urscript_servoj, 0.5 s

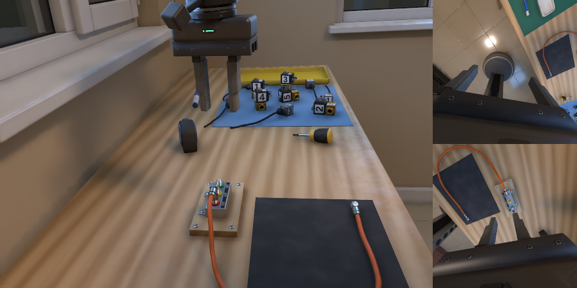R joints -46 139 15 91 -48 31 95, 523 -504 199, -1 0 -100, 58 -82 -1, 34. L joints 144 -5 -126 99 -39 47 -162, 458 -5 345, 0 0 -100, 0 -100 0, 110. Torso joints 787. Camera 843 -66 370, -53 -75 -40, -80 60 -6
servoj([-0.8003, 2.4263, 0.2650, 1.5897, -0.8320, 0.5491, 1.6563]) # right
rq_move(176) # right
servoj([2.5200, -0.0919, -2.2056, 1.7268, -0.6802, 0.8271, -2.8191]) # left
rq_move(0) # left
set_torso([0.787])

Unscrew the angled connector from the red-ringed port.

servoj([-0.9346, 2.4480, 0.2725, 1.5193, -0.7342, 0.5156, 1.5309]) # right
servoj([2.5198, -0.0911, -2.2057, 1.7268, -0.6801, 0.8281, -2.8194]) # left
